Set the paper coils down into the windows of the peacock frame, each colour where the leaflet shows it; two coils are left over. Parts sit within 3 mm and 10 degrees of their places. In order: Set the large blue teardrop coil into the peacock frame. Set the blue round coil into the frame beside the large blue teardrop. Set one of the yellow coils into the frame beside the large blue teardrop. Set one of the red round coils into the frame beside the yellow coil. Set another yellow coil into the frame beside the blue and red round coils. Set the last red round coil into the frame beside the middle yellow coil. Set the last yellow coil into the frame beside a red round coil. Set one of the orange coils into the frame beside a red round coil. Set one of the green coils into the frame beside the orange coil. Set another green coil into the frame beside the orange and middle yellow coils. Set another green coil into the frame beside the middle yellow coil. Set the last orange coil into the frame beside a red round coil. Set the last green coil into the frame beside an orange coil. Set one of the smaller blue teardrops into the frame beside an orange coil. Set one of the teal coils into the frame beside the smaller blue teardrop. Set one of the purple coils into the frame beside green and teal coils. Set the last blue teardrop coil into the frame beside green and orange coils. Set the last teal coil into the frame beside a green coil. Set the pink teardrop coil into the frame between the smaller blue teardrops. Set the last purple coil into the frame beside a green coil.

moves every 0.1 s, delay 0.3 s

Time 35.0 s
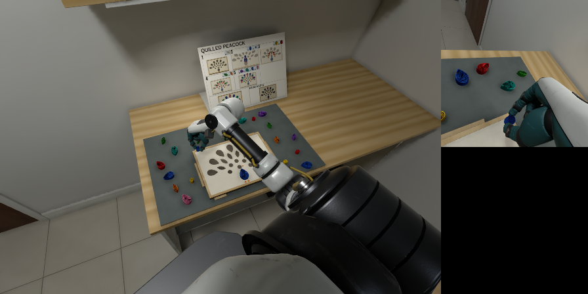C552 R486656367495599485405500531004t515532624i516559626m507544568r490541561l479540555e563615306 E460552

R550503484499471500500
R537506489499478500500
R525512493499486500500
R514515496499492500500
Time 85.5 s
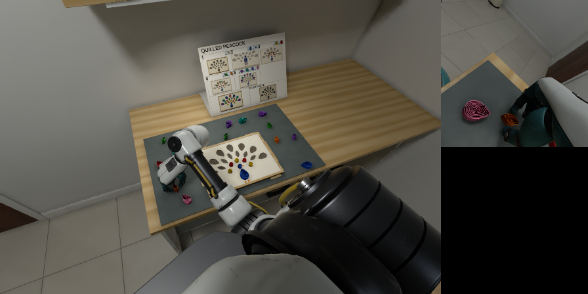C552 R461669334500600500414500450013t515527624i515566626m506544574r491540566l479539560e523631284 E460552

Rt500504500i501494500
Rt500503500i501494500
Rt500503500i501494500
Rt500503500
Rt500503499i500496498m500500499r500500499l500500499
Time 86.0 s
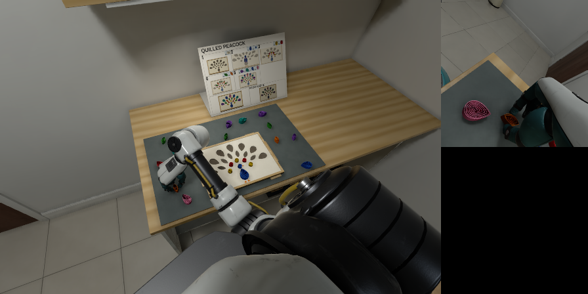C552 R461669334500600500414500450006t515531624i516560626m506544574r491540566l479539560e523631284 E460552

Rt500504499i500496498m500500497r500500497l500500498
R500495499l500500497
R500487499m500500497r500500497
R504479502501499500500m500500497l500500498
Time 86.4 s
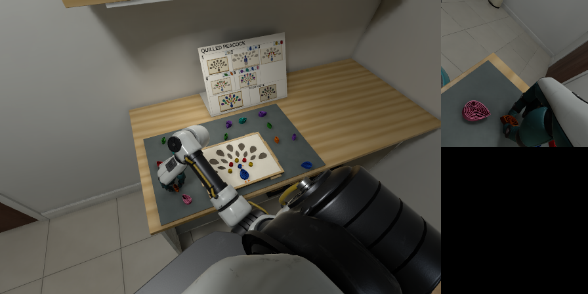C552 R461669334500600500414500450004t515531624i516558626m506544574r491540566l479539559e523631284 E460552

R510476506501497500500m500500497r499501498l500501498
R521480514500493500500
R534486522499488500500
R546492531499485500500
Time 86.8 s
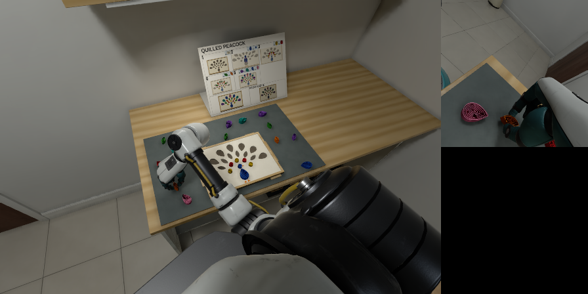C552 R463663334500600501414500449004t515531624i516558626m506544570r491540562l479539556e525631286 E460552

R555495535500483500500
R558496538500482500500
R557496537500482500500
R551498533500483500500
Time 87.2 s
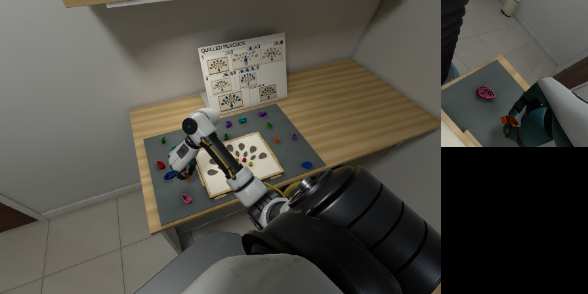C552 R477659344500600500424500435004t515531624i516558626m507544569r490541561l478540555e540624302 E460552

R542500527500486500500
R530504519500490499500
R519509512500494499500
R510513506500497499500
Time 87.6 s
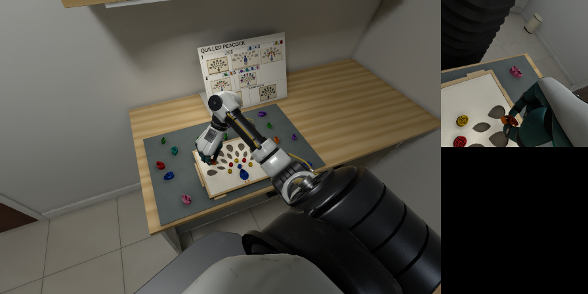C552 R498658358499600500441500419004t515531624i516558626m507544569r490541561l478540555e550615313 E460552

R504513502
R501509499
R500504498
hold
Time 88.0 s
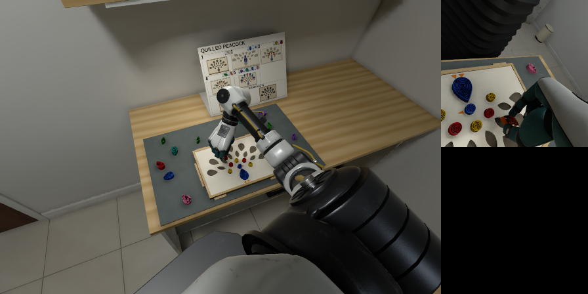C552 R505663363500600500448500415004t515531624i516558626m507544569r490541561l478540555e549614315 E460552

hold
hold
R499499498
R497500497500501500500
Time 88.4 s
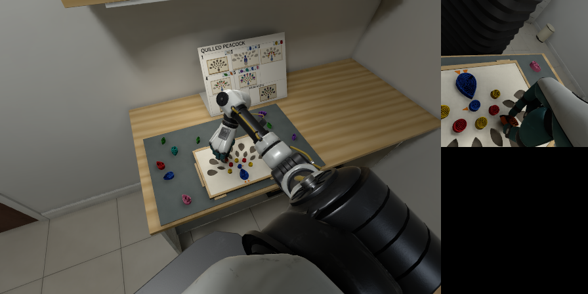C552 R506665363500600500448500415004t515531624i516558626m507544569r490541561l478540555e548614315 E460552

R497500496
R498501497501501500500
R500502498
R500503499
R500502499
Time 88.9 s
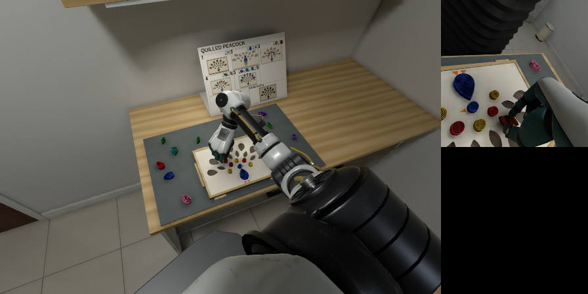C552 R505665362500600500447500415004t515531624i516558626m507544569r490541561l478540555e549615314 E460552

hold
hold
Rt500502499i500499499
Rt500501500i500501500
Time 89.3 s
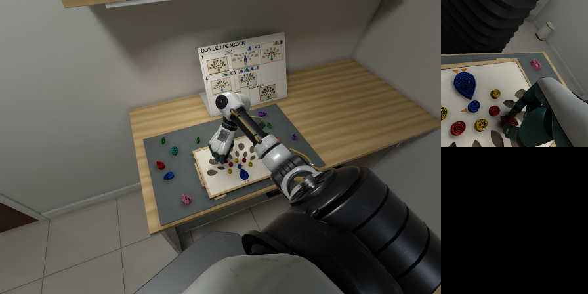C552 R505667362500600501447501415004t515531624i516558625m507544569r490541561l478540555e548615314 E460552

Rt500498500i500502500
Rt500496500i499504500
Rt500496500
Rt500498500
Rt500501500i499503500
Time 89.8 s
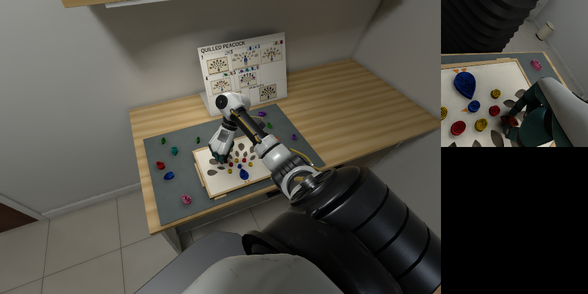C552 R505667362500600501447501415006t515530624i516559625m507544569r490541561l478540555e548615314 E460552

hold
R500495499
R500489499i500501501
R496483501500502500500i500502500m500500502r500500501l500500501
R488482504500506500500m500499503r500500502l500499502
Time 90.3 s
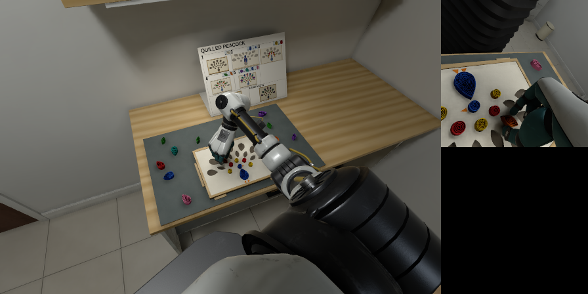C552 R505667362500600501447501415010t515528624i515562625m507544569r490541561l478540555e548615314 E460552

R474484509500513500500m500499503l501499503
R459488515500520500500m500500502r500500502l501499503
R447491521500526500500m500500502r500500502l500500502
R437493525500531500500m500500502r500500502
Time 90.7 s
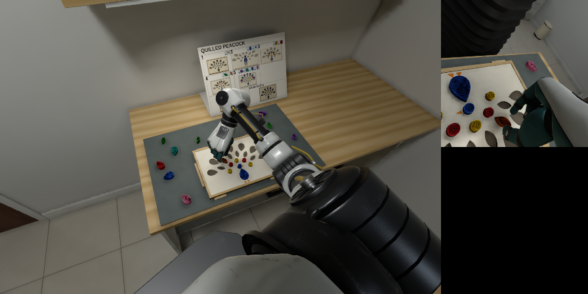C552 R502661363500600501442501418010t515529624i515564625m507543571r490541563l478540557e547614315 E460552

R433494527500534500500l500500501
R431496528501535500500r500499501
R433497527501534500500
R434498526502533501500
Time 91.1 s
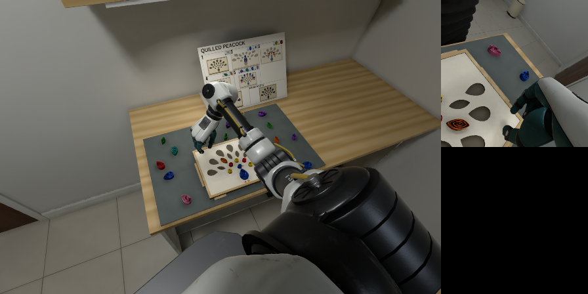C552 R481658372501600499417500445010t515529624i515565625m507543573r490541565l478539559e530614318 E460552

R440501524502530501500
R450507520502525500500
R464513514501519500500
R478516508501512500500
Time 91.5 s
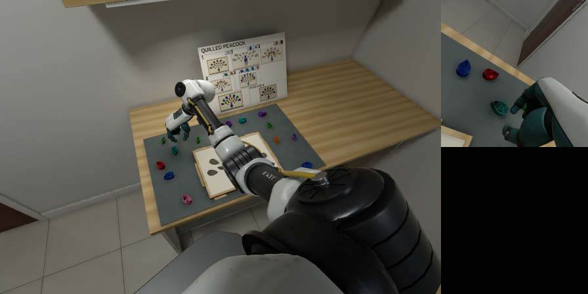C552 R455658383500600499401500487010t515529624i515565625m507543574r490540566l478539560e510610318 E460552

R489514504502507500500
R496508501
hold
hold
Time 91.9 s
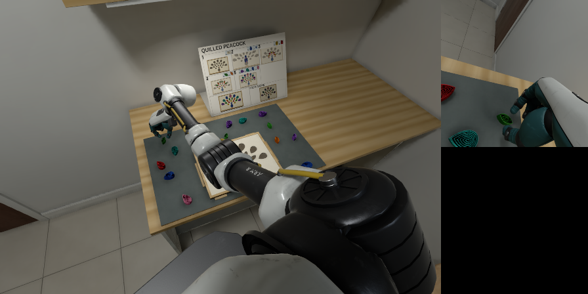C552 R442663388500600499400500510010t515529624i515565625m507543574r490540566l478539560e501605319 E460552

hold
Rt500498500i500502500
R500500498500501500500
R500504498
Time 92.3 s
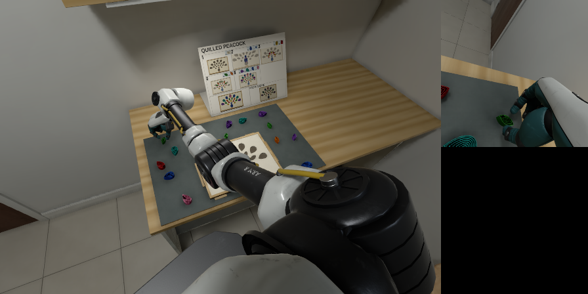C552 R441665389500600500401500511010t515529624i515565625m507543574r490540566l478539560e500605318 E460552

R500508498
R500507498
R499504498
hold
hold
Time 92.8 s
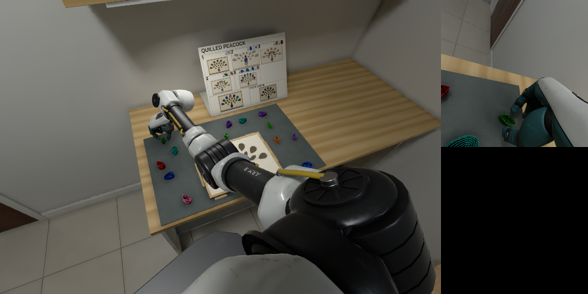C552 R441668389500600500401500512013t515527624i515567625m507543574r490540566l478539560e500605318 E460552

hold
hold
hold
hold
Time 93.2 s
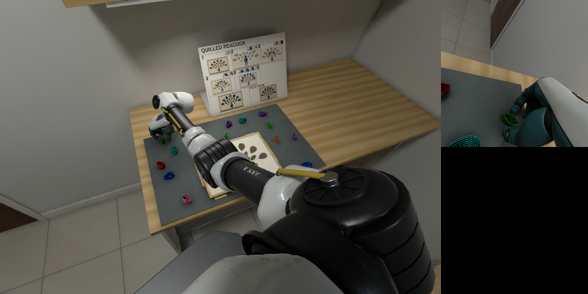C552 R441669389500600500401500512013t515527624i515567625m507543574r490540566l478539560e500605318 E460552

R501498498
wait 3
Rt500505500i500496500
hold
Rt500505500
Rt500505500i500496500
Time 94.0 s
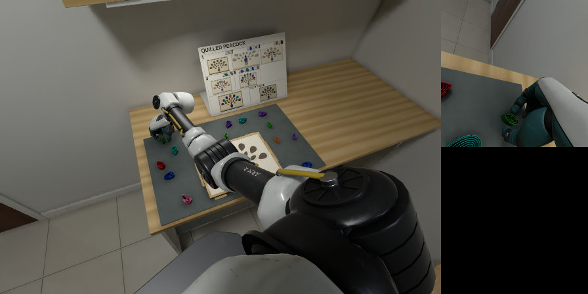C552 R441669388500600500401500512012t515527624i515566625m507543574r490540566l478539560e500605318 E460552

Rt500504500i500496500
Rt500504500i500496500
Rt500501500i500499500
Rt500504499i500496499m500500498r500501498l501500498
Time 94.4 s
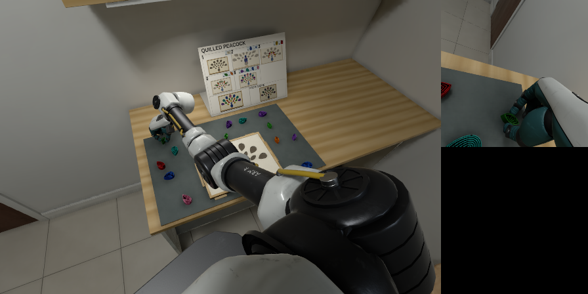C552 R441669388500600500401500512004t515533625i515562625m507543574r490540566l478539560e500605318 E460552

R500493498m500500497r500500497
R500485498t500506498i501494498r500500497l501500497
R503479497500503500500m500500497r500500497
R509477494500507500500i501495499r500501498l500501498
R519480488500513500500m500501498
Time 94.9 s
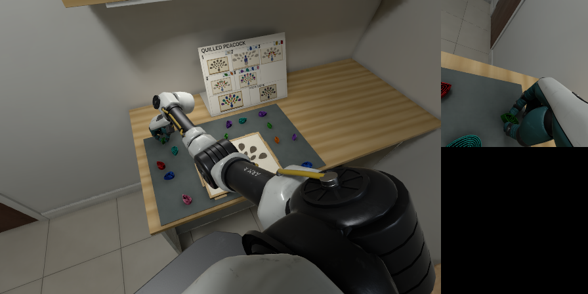C552 R441667388500600500401500512003t515534625i515561626m507543572r490540564l479539558e501606318 E460552

R529486483500520500500
R538492478500527500500
R545494474500533500500
R550494470499537500500
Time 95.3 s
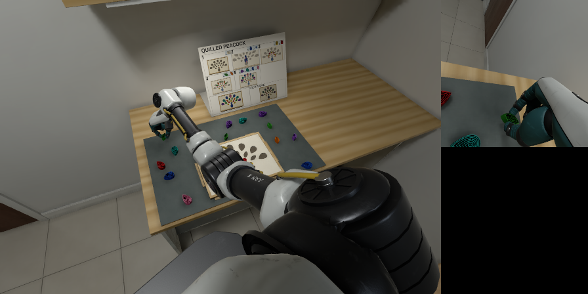C552 R446660386500600501403500524003t515535624i516561626m507544569r490541561l479540556e509616310 E460552

R553495469499539500500
R554496469500540500500
R554498469500540499500
R554499469500540499500
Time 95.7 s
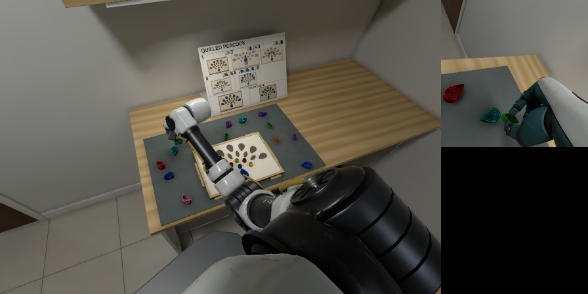C552 R464657376499600500423499564003t515535624i516561626m507544569r490541561l479540556e525628293 E460552

R552501470499538499500
R550502472499536499500
R541503477500531499500t501504499m500500499r500500499l500500499
R532506482500525499500
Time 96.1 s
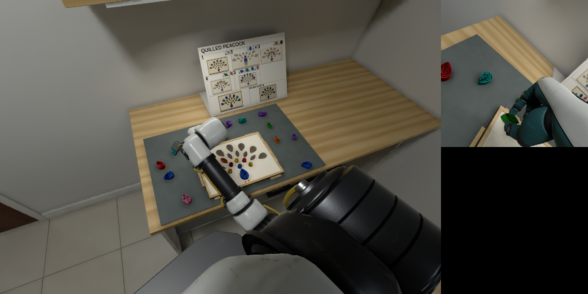C552 R485657365499600501467499594003t515535624i516561626m507544569r490541561l479540556e536633276 E460552

R521511487500516499500
R512515493500509499500
R504515497
R501512499
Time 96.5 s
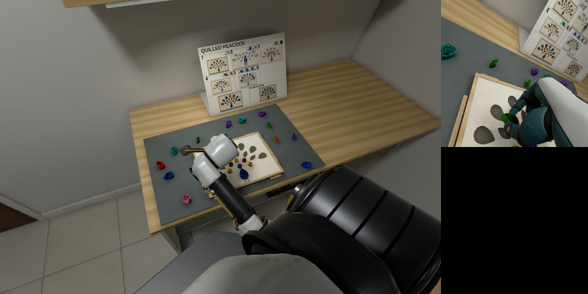C552 R501659356499600501506500600003t515535624i516561626m507544568r490541561l478540555e542633266 E460552

R499506499
hold
hold
hold
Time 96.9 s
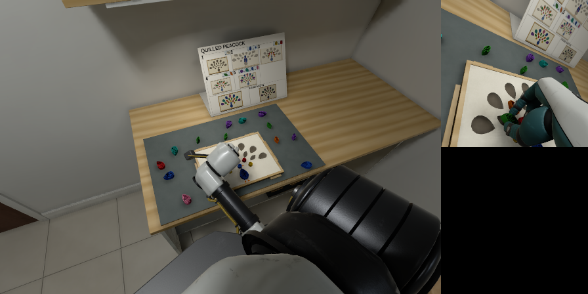C552 R503664355500600501511499599003t515535624i516561626m507544568r490541560l478540555e543633264 E460552

R499499500
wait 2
R499500501
R499502501500501500500
R499502500
R499502500
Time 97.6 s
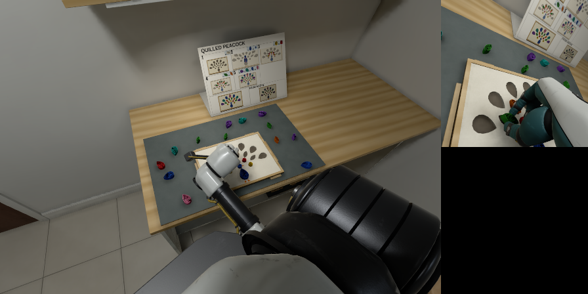C552 R503665355500600500511499599003t515535624i516561626m507544568r490541560l478540555e543633264 E460552

R499503500
R499503500
R499501499
hold
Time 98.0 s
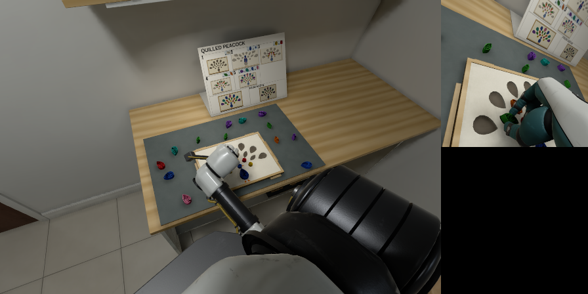C552 R503666355500600500511500599003t515534624i516561626m507544568r490541560l478540555e543633264 E460552

hold
Rt501504499
Rt500502500i500498500
Rt500499500i500501500
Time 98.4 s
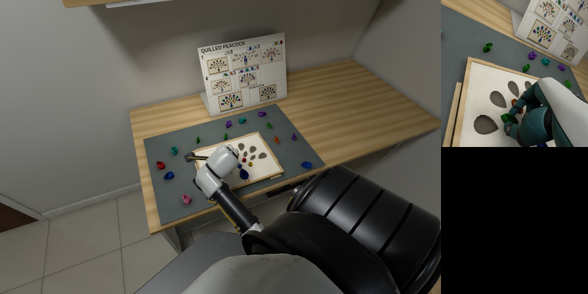C552 R503667355500600501511499599003t515534624i516560626m507544568r490541560l478540555e543633264 E460552

Rt500498500i500503500
Rt500496500i500505500
hold
Rt500497500
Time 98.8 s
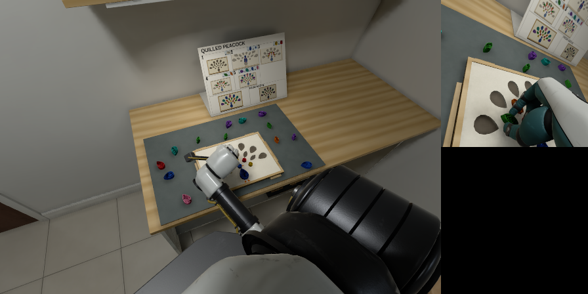C552 R503667355500600501511499599005t515533625i516561626m507544568r490541560l478540555e543633264 E460552

Rt500497500i499503500
Ri499503500
R499494500i499503500
R499486500
R499478500m500500502r500500501l500500501
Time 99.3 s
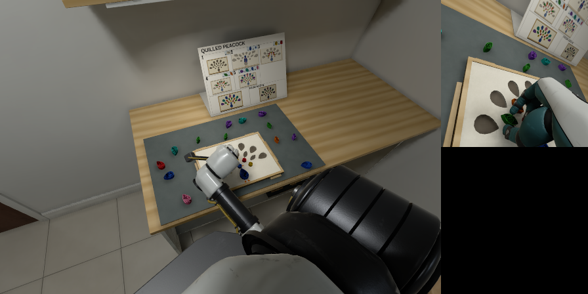C552 R503667355500600500511500599010t515529624i516565625m507544568r490541560l478540555e543633264 E460552

R499474500t500501500i500499500m500499503r500500502l500499502
R499476499i500498500m500499504r500500504l501498503
R499481499m499499503r500500504l501499503
R499489499m499500502r500500502
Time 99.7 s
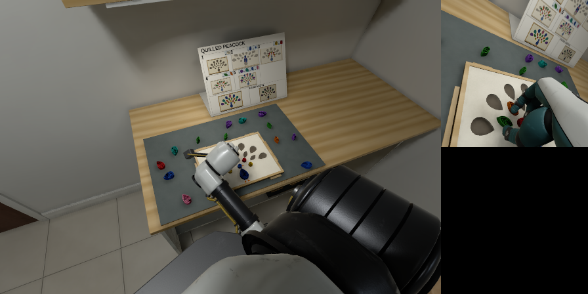C552 R503660355500600501511499599012t515528624i515567626m507544569r490541561l478540556e542633266 E460552

Rm500500502r500500502
R499498500l500500501
Rm500501502
hold
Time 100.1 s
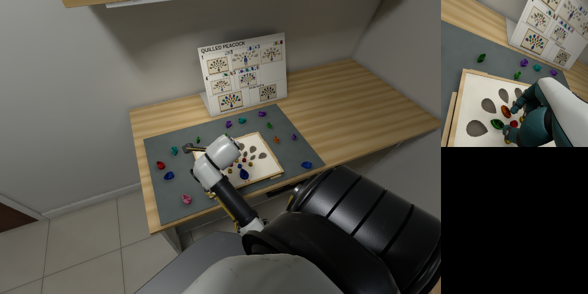C552 R503655355500600500511500599010t515529624i515565626m506543573r490540565l479539559e542633267 E460552

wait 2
R499499500
R498499501
hold
R499499500
hold
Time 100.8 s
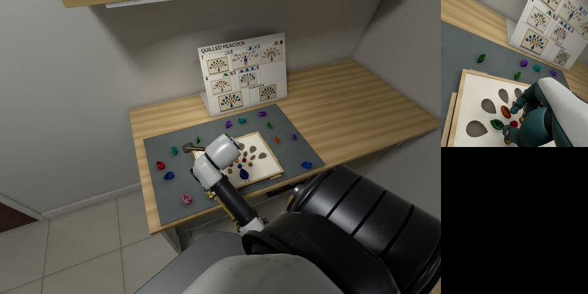C552 R502655355500600500511500599010t515529624i515565626m506544574r490540566l479539559e541633267 E460552

hold
B500499500
B498496500
B496490500
B493483500
B491476501
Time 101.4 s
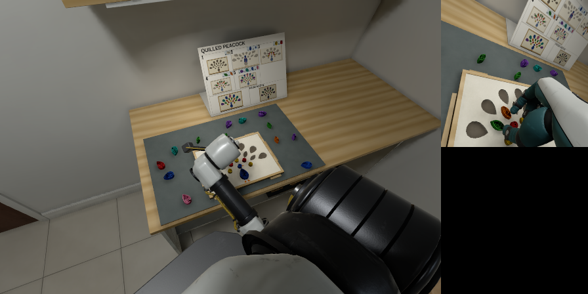C552 R503655356500600500511500599010t515529624i515565626m506544574r490540566l479539559e542633268 E460552

B489470501
B487466501
B485462500
B484459501
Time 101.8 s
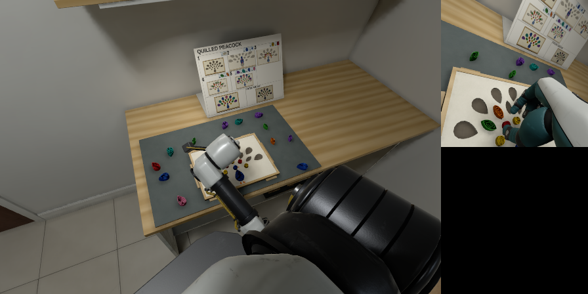C552 R503655356500600500511499599010t515529624i515565626m506544574r490540566l479539559e544633269 E460552

B484458501
B483456501
B483457501
B484458501
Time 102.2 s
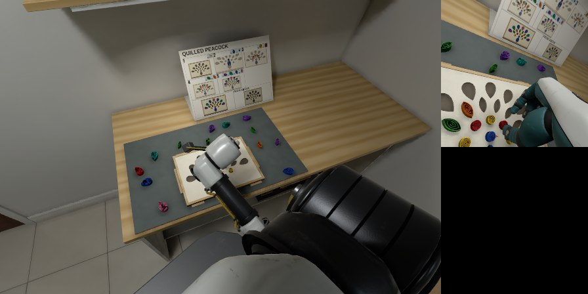C552 R503655356500600500511500599010t515529624i515565626m506544574r490540566l479539559e544633269 E460552

B485462500
B486465500
B488470501
B491475501
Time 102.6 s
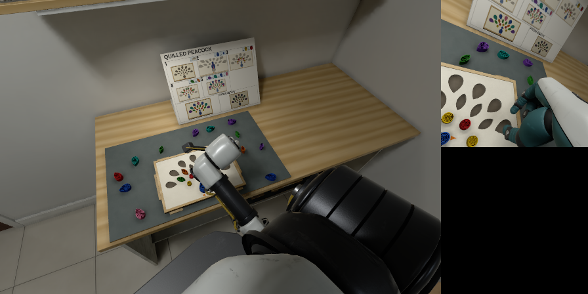C552 R502655356500600500511500599010t515529624i515565626m506544574r490540566l479539559e543633268 E460552

B493481500
B495487500
hold
hold
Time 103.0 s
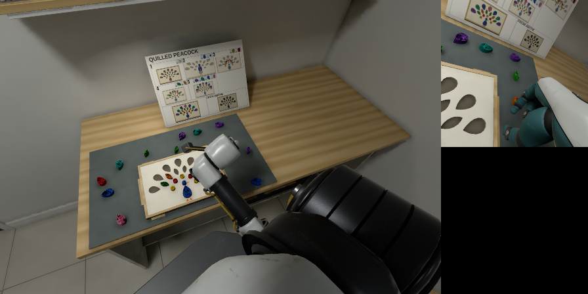C552 R502655355500600500511500599010t515529624i515565626m506544574r490540566l479539559e541633267 E460552

hold
hold
hold
hold
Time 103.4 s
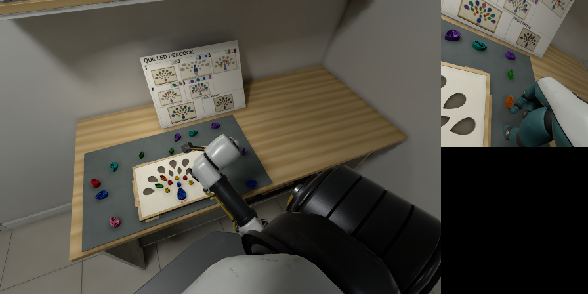C552 R502655355500600501511499599010t515529624i515565626m506544574r490540566l479539559e540633267 E460552

hold
hold
hold
R491499501500496500500t500498500i500502500
